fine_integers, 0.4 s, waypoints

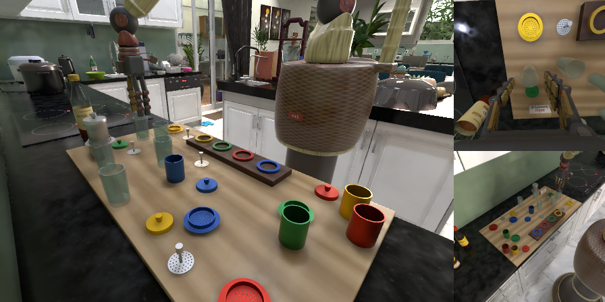R 656 -381 133, 1 0 -100, -3 100 0, 70. Camera 952 423 341, -61 -66 -43, -74 67 1
65623,-38135,13262,-500,31349,62,7018

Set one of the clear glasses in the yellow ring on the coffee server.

65787,-38088,10784,-509,31381,100,7016
